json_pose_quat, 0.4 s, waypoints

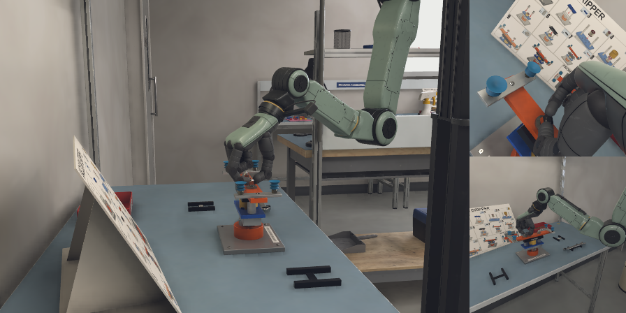R 483 350 149, 0 1 -100, 84 54 1, 4, tips 23 39 129, 25 70 131, 8 54 76, -14 52 67. Base. Camera 426 1383 389, 9 -98 -17, -100 -9 -1
{"arm": {"position": [0.483, 0.350, 0.149], "rotation": [0.003, -0.477, -0.879, -0.006], "gripper": 0.004, "thumb": [0.023, 0.039, 0.129], "index": [0.025, 0.070, 0.131], "middle": [0.008, 0.054, 0.076], "ring": [-0.014, 0.052, 0.067]}, "base": [0.000, 0.000, 0.000]}

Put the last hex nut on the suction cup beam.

{"arm": {"position": [0.482, 0.348, 0.148], "rotation": [0.002, -0.652, -0.758, -0.004], "gripper": 0.000, "thumb": [0.023, 0.044, 0.127], "index": [0.025, 0.064, 0.128], "middle": [0.008, 0.055, 0.076]}, "base": [0.000, 0.000, -0.001]}
